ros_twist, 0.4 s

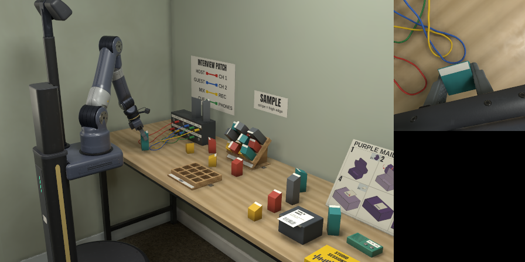R 406 113 80, 38 -16 -91, -41 -91 0, 40. Base. Camera -781 -1911 884, 58 75 -31, 79 -61 -1

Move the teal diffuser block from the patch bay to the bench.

twist: {linear: {x: -0.001, y: -0.001, z: -0.010}, angular: {x: 0.00, y: 0.00, z: 0.00}}
gripper: {position: 0.030}
cmd_vel: {linear: {x: 0.000, y: 0.000}, angular: {z: 0.000}}
